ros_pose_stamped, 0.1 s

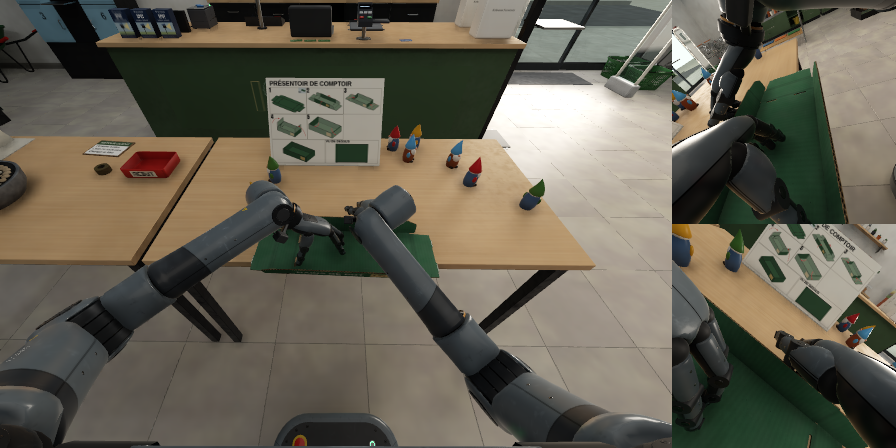R 599 -84 795, 1 5 -100, 100 5 1, 0, tips 67 95 79, 27 83 105, 6 85 111, -16 80 106. L 521 43 784, -19 -4 -98, -40 91 4, 96, tips 16 13 122, 29 -107 123, 6 -107 124, -18 -107 122. Base. Head 0 48. Camera 127 0 1344, 67 0 -74, 0 -100 0
right_pose: {position: {x: 0.5992, y: -0.0835, z: 0.7949}, orientation: {x: -0.688, y: -0.726, z: -0.020, w: 0.014}}
right_gripper: {position: 0.0000}
right_thumb: {thumb_x: 0.0670, thumb_y: 0.0948, thumb_z: 0.0793}
right_index: {index_x: 0.0274, index_y: 0.0832, index_z: 0.1050}
right_middle: {middle_x: 0.0056, middle_y: 0.0848, middle_z: 0.1112}
right_ring: {ring_x: -0.0158, ring_y: 0.0795, ring_z: 0.1056}
left_pose: {position: {x: 0.5207, y: 0.0427, z: 0.7838}, orientation: {x: 0.206, y: -0.974, z: -0.002, w: 0.096}}
left_gripper: {position: 0.0960}
left_thumb: {thumb_x: 0.0164, thumb_y: 0.0126, thumb_z: 0.1219}
left_index: {index_x: 0.0291, index_y: -0.1065, index_z: 0.1232}
left_middle: {middle_x: 0.0056, middle_y: -0.1073, middle_z: 0.1243}
left_ring: {ring_x: -0.0180, ring_y: -0.1075, ring_z: 0.1216}
base: {forward: 0.0000, left: 0.0000, turn_left: 0.000}
head: {pan: 0.002, tilt: 0.839}

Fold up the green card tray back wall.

right_pose: {position: {x: 0.5819, y: -0.0820, z: 0.7956}, orientation: {x: -0.686, y: -0.727, z: -0.022, w: 0.012}}
right_thumb: {thumb_x: 0.0669, thumb_y: 0.0955, thumb_z: 0.0791}
right_index: {index_x: 0.0265, index_y: 0.0774, index_z: 0.1022}
right_middle: {middle_x: 0.0056, middle_y: 0.0847, middle_z: 0.1112}
right_ring: {ring_x: -0.0160, ring_y: 0.0789, ring_z: 0.1059}
left_pose: {position: {x: 0.5207, y: 0.0453, z: 0.7745}, orientation: {x: 0.212, y: -0.971, z: -0.020, w: 0.109}}
left_thumb: {thumb_x: 0.0167, thumb_y: 0.0121, thumb_z: 0.1222}
left_index: {index_x: 0.0288, index_y: -0.1065, index_z: 0.1237}
left_middle: {middle_x: 0.0056, middle_y: -0.1076, middle_z: 0.1247}
left_ring: {ring_x: -0.0179, ring_y: -0.1081, ring_z: 0.1218}
